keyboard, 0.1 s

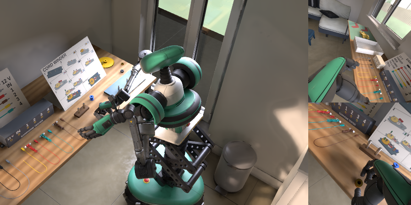R -185 1611 1395, -6 98 -21, -96 0 27, 19, tips 17 23 107, 17 71 108, 6 43 75, -10 40 66, -21 39 60. L -217 1264 1062, -68 53 50, 50 -15 85, 96, tips 15 12 123, 21 -106 124, 4 -106 125, -13 -107 122, -28 -104 102. Base. Camera 1613, 6 72 69, 100 -8 0

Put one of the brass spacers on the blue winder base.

R> f2
